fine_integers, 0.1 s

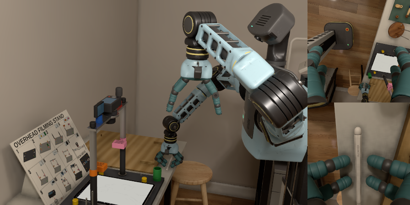R 384 -427 -8, 1 0 -100, 99 -13 1, 21, tips 19 -19 108, 19 19 109, -19 19 109, -19 -18 108. L 312 235 512, 0 0 -100, 100 0 0, 112, tips 19 66 131, 19 -66 131, -19 -66 131, -19 66 131. Base. Camera 354 1218 820, 7 -95 -29, -100 -8 4
38371,-42722,-779,23567,20714,84,2132,1874,-1876,10849,1857,1877,10864,-1857,1858,10863,-1857,-1842,10843,31168,23501,51228,22210,22209,-51,11170,1857,6610,13104,1857,-6607,13105,-1857,-6607,13104,-1857,6614,13101,0,0,0

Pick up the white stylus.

38330,-42736,-910,23581,20718,84,1424,1874,-1482,10945,1857,1476,10963,-1857,1457,10963,-1857,-1442,10943,31214,23452,51237,22207,22204,-60,11170,1857,6611,13104,1857,-6607,13105,-1857,-6607,13104,-1857,6614,13101,1,-1,3
